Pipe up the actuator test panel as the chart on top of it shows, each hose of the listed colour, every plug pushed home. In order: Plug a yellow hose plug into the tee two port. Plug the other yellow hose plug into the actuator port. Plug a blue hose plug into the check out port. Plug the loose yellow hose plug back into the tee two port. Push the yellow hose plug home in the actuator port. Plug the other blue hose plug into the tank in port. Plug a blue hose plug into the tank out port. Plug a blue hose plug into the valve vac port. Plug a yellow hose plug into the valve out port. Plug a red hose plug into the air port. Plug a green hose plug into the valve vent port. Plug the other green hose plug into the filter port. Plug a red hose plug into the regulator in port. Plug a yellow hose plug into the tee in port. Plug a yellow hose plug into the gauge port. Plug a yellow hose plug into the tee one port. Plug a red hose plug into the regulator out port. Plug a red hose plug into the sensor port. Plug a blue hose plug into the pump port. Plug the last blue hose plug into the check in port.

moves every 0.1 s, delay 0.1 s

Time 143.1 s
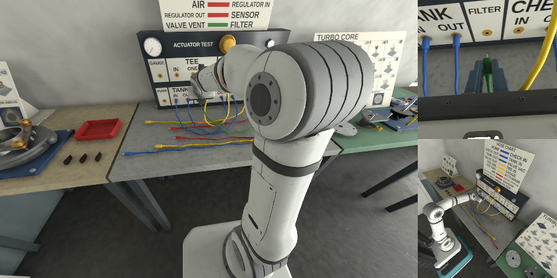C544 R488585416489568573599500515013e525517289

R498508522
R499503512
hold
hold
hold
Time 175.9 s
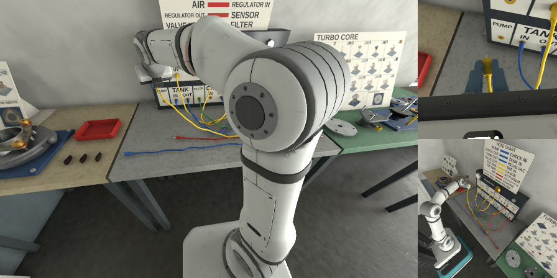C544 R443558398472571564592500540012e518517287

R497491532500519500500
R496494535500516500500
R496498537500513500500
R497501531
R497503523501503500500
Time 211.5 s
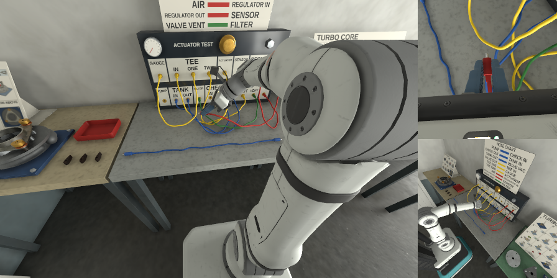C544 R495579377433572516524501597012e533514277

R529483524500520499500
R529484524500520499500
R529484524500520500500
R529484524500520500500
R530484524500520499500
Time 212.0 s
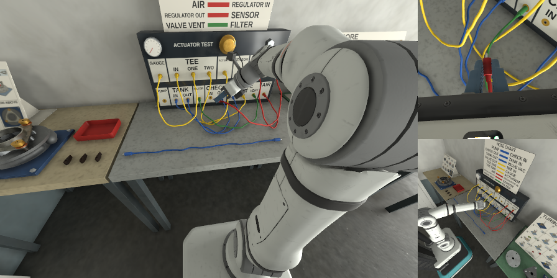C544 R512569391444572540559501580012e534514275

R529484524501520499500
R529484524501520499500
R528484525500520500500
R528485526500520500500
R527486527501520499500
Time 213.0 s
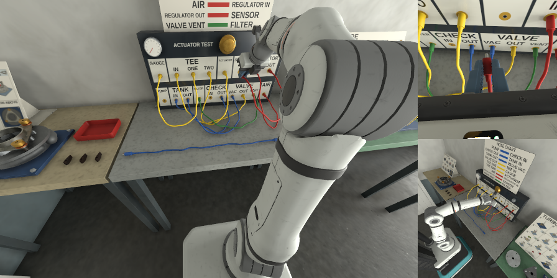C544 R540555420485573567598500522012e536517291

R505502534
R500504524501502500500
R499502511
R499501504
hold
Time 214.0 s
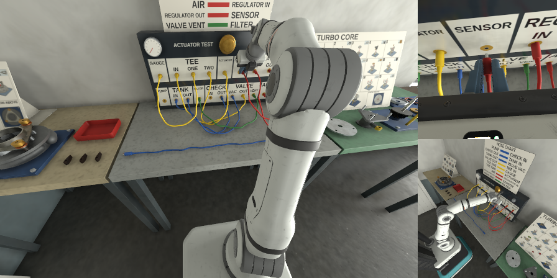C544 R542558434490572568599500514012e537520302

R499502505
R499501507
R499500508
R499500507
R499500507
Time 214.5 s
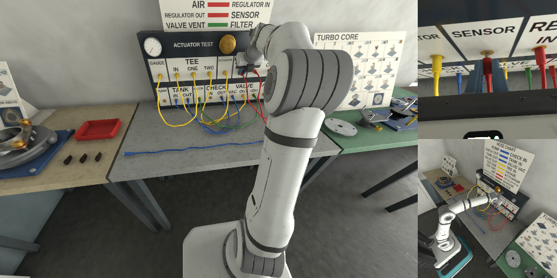C544 R541559437490572569599500514013e537521304

R498501510
R498501512
R498502513
R498502511
hold
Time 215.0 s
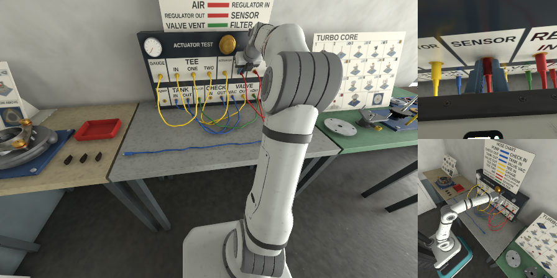C544 R541559440491573568599500514012e537523308

hold
R499501503
R500500499
R500500498
hold
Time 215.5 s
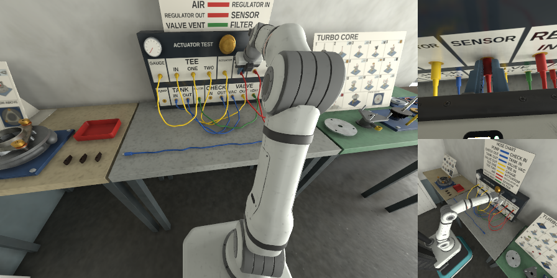C544 R541559439490572569599500514012e537522306

R500500498
hold
R500500498500500500511
hold
hold
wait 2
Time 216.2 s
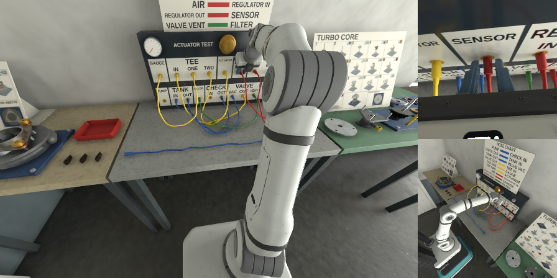C544 R541559439490572569599500514023e537522306

hold
R501492492
R501483482
R495477470500499500500
R487479463500497500500
R475488459500492500500
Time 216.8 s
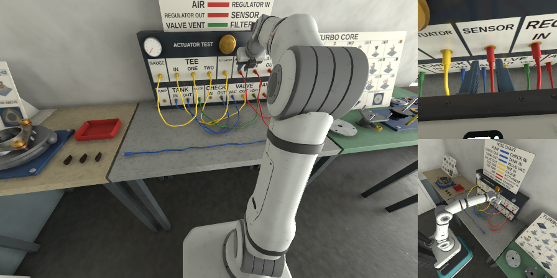C544 R540553430489571569599500515023e537519299

R465496457500487500500
R458504459500484500500
R455509462500482500500
R454513464500481500500
R453515466500480501500
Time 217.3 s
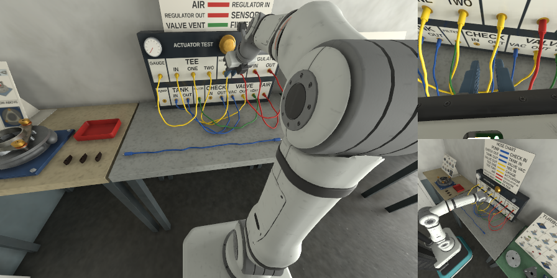C544 R520553409472571565592499540023e533515279

R452515466500480501500
R453516466500480501500
R452516465500480501500
R452515466500480501500
R452515467500480501500
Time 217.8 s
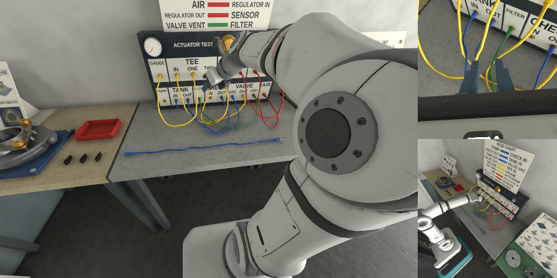C544 R495561391451570552572499569023e533514268

R453515466500480501500
R453515466500480501500
R453515466500481501500
R453515466499481501500
R452515466499480501500
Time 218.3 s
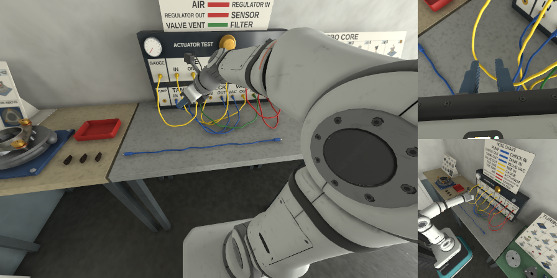C544 R470569373435569532544500590023e533514265

R452516467500480501500
R453516467500480501500
R454515467500481501500
R454517467499481501500
R454520468499481501500
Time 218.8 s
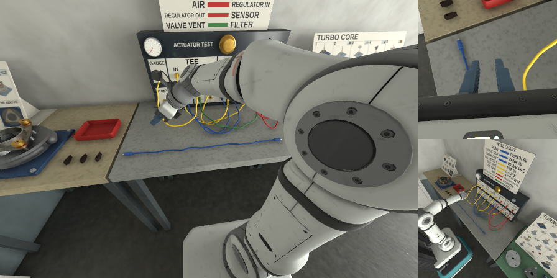C544 R445577355427568508511500599023e532514270

R455523471500483501500
R460526475500487501500
R467527480500491501500
R477525488
R486522495
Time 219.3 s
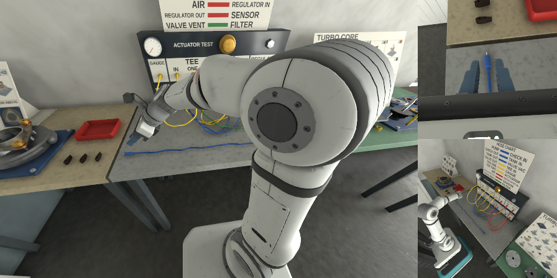C544 R425590342427568491487500599023e524515279

R494512498
hold
R500500500
hold
hold
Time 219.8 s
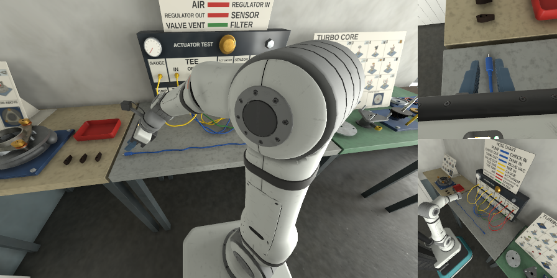C544 R423595341427567490487500599023e521516282

hold
R495506499499499500500
R490513499
R488519500500499501500
R491520500
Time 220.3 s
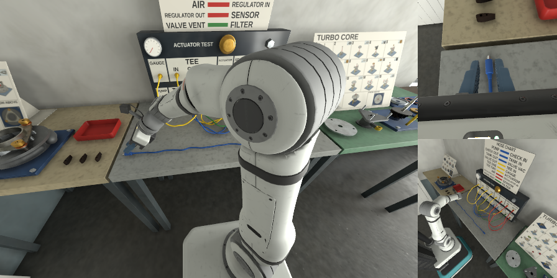C544 R420598341427567489486501599023e519516284

R495517499500499500500
R497512499
R499506500500500500500
hold
hold
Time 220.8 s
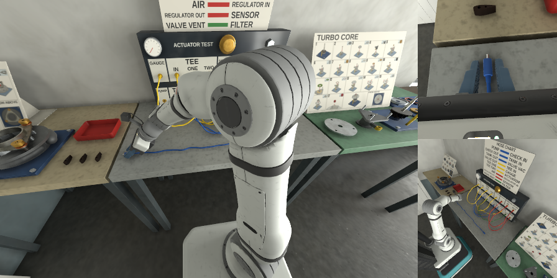C544 R418605341426567489485501599023e515518288

R500499500500500500477
hold
hold
hold
hold
hold
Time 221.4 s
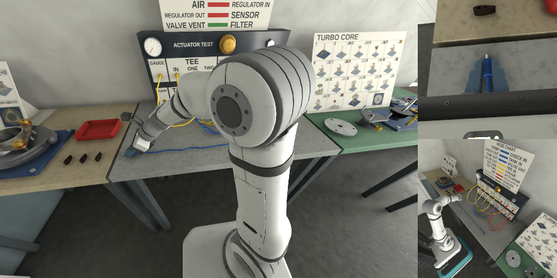C544 R418605341426567489485501599012e515518288

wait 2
R500489500
R501476501500501500500
R503464506500505500500
R505459512500509500500
R507460518500514500500
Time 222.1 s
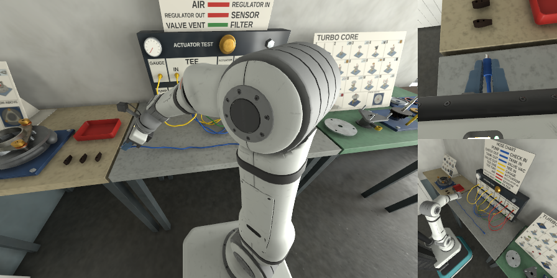C544 R418594342426567492490501599012e518517284

R508464522500518500500
R509467524500519500500
R510469526501519499500
R511471528501520499500
R510472529500520500500
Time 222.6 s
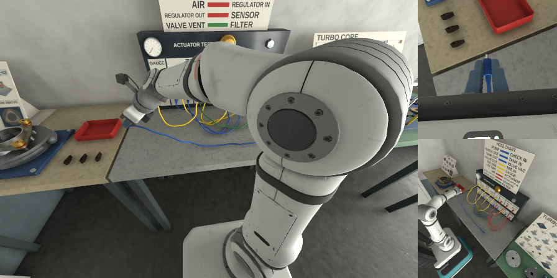C544 R423576354428567516522500598012e525515277

R511474530500520500500
R511477532500519500500
R511480533500519500500
R511485535500520499500
R510495537500520499500
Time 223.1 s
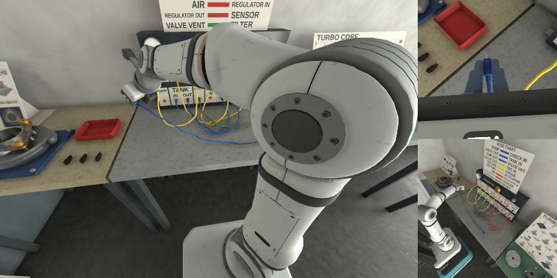C544 R429563371438568540555501584012e526515276

R508506537500520500500
R504520532500520500500
R500529526500519500500
R498534521500519500500
R499535520500519500500
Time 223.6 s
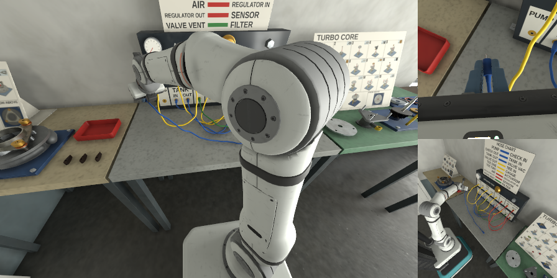C544 R432571388456569558580501559012e519516284

R501534522500520499500
R503531525500520499500
R507525530500520500500
R512517535500519500500
R514511539500515500500
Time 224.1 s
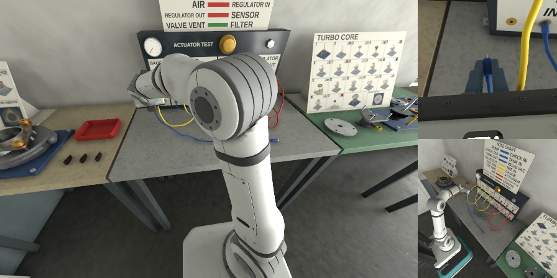C544 R434587402480569569596500527012e508521294

R513507539500510500500
R510503532500505500500
R506501523
R503500512
hold
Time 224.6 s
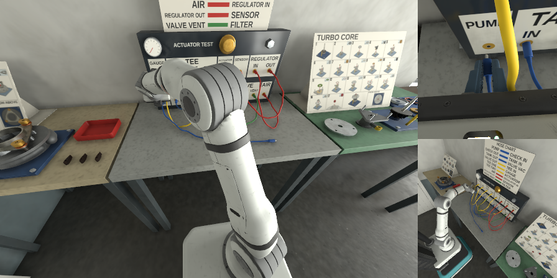C544 R439590418489569571599500515012e502527305

hold
R500500500500500500500
R500500500
hold
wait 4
R500504502501501500500
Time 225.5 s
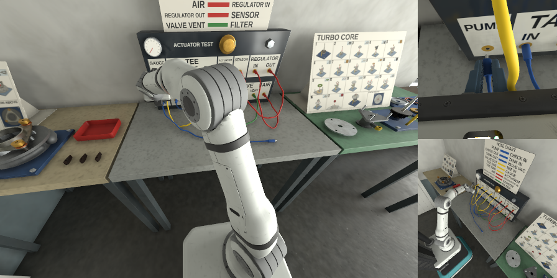C544 R439590418489569572599500515012e502527306

R500508504
R500508504501501501500
R501505505
R500502506
R499501507500500500500
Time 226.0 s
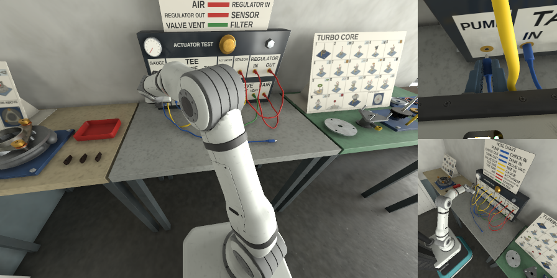C544 R439593420490568573599500513012e501528308

R499500507
R499501508
R499502509
R498502510
R498502512
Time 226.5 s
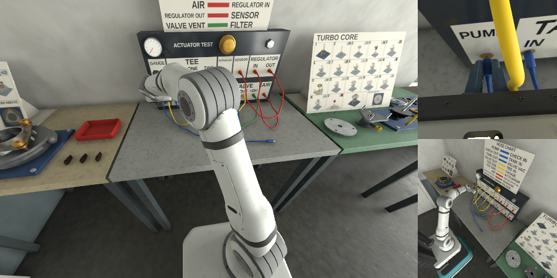C544 R438593424490568573599500513012e500530311

R498503513
R498503511
hold
hold
R499502503
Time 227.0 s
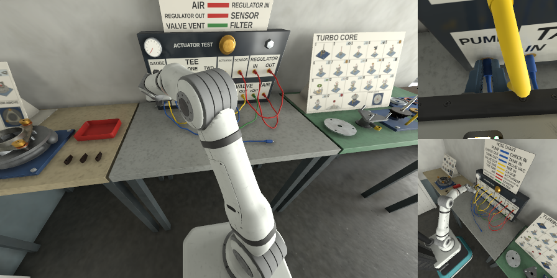C544 R438593426490568573599500513012e499531312

R500501499
R500501498
hold
hold
R500501498500500500511
hold
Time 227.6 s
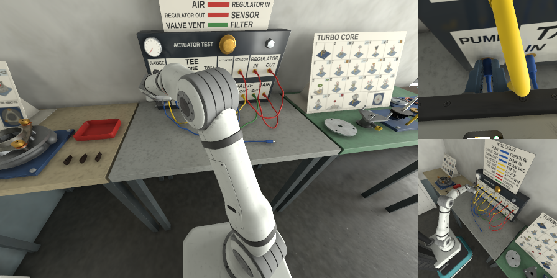C544 R438593425490567573599500513012e500530311

hold
hold
hold
hold
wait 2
R501492492
